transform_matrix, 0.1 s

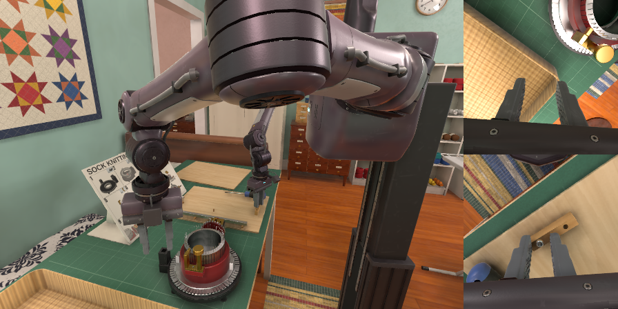R 267 -250 40, 0 0 -100, 64 77 0, 21. L 486 262 217, 0 0 -100, -93 -37 0, 36. Base. Camera 284 657 560, 11 -94 -32, -99 -11 0
right matrix: -0.769 0.640 0.001 0.267 0.640 0.769 0.000 -0.250 -0.001 0.000 -1.000 0.040; gripper: 0.021
left matrix: 0.367 -0.930 0.003 0.486 -0.930 -0.367 0.001 0.262 0.000 -0.003 -1.000 0.217; gripper: 0.036
base: 0.000 0.000 0.000

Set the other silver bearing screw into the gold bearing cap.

right matrix: -0.768 0.641 0.003 0.267 0.641 0.768 0.000 -0.250 -0.002 0.002 -1.000 0.039; gripper: 0.003
left matrix: 0.367 -0.930 0.003 0.486 -0.930 -0.367 0.001 0.261 0.000 -0.003 -1.000 0.217
